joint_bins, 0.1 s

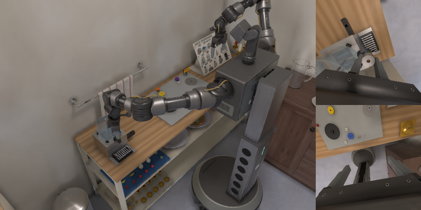R joints 150 29 -121 132 -56 38 -169, 372 -201 1177, 0 0 -100, 0 -100 0, 110. L joints 106 68 -121 75 -76 10 150, 463 628 935, 0 0 -100, -80 60 0, 33. Torso joints 754. Base. Camera -489 1159 2094, 55 -50 -66, -70 -72 -4

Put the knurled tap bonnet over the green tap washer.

128 128 128 128 128 128 128 255 128 128 128 128 128 128 128 66 128 128 128 128
